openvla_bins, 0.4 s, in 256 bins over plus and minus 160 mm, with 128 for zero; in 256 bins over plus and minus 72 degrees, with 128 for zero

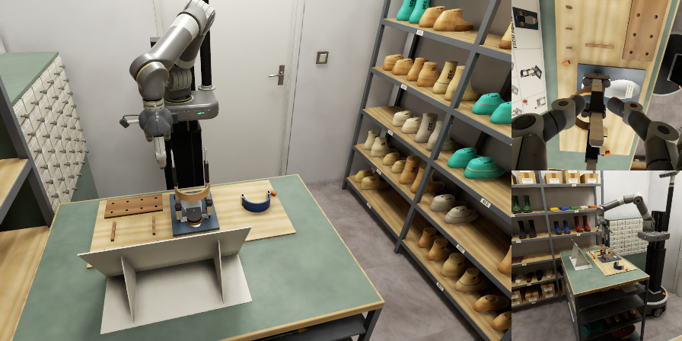R -309 -41 1059, -4 84 54, -30 -53 79, 27, tips 0 -27 176, 30 124 157, 0 24 178, -30 123 158. Base. Camera 858, 4 -84 -55

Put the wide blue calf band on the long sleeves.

156 112 90 129 111 117 31 128 130 128 128 128 129 128 125 127 128 127 129 128 128 128
